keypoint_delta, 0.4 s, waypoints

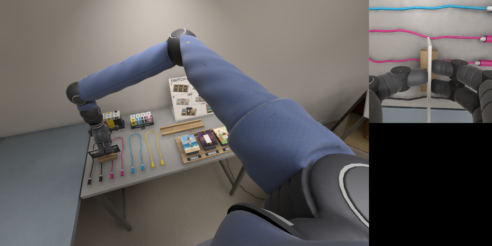R -409 687 522, -2 100 1, 28 1 -96, 0, tips 0 -14 158, 15 8 160, -15 10 160. Base. Head -32 43. Camera 1634, 0 69 73, 100 0 0

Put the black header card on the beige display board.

R663478525464488542461495552t500503499i500497499m500497499 B500500500
